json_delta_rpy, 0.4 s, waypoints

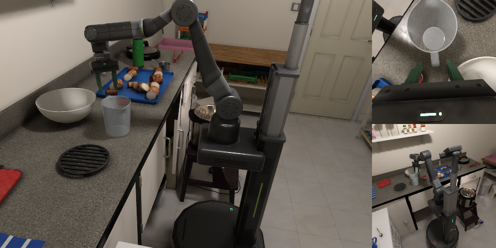R 582 69 1151, -20 24 -95, 77 64 0, 55. Base. Camera 154 1137 1640, 7 -86 -50, -99 -11 6

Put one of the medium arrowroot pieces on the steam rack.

{"arm": {"position": {"x": -11.7, "y": -73.8, "z": 80.0}, "rotation": {"roll": -1.4, "pitch": -0.9, "yaw": -23.5}, "grip": 1.00}}
